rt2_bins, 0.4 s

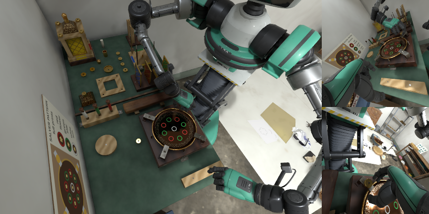R 354 5 113, -1 -1 -100, -62 78 0, 46, tips 15 16 124, 24 78 125, 6 77 125, -10 40 66, -21 39 59. L 517 320 178, 5 -18 -98, -24 95 -18, 48, tips 15 -4 125, 15 -89 125, 6 -44 74, -9 -40 66, -21 -39 59. Base. Camera 755 188 805, -40 -31 -86, -71 70 8

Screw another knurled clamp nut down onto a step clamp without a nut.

0 129 69 158 128 127 121 79 128 125 128 128 128 129 128 130 128 128 128 128 128 128 128 128 128 128 128 128 128 130 128 128 128 128 128 128 128 128 128 128 128 128 128 128 128 128 128 128
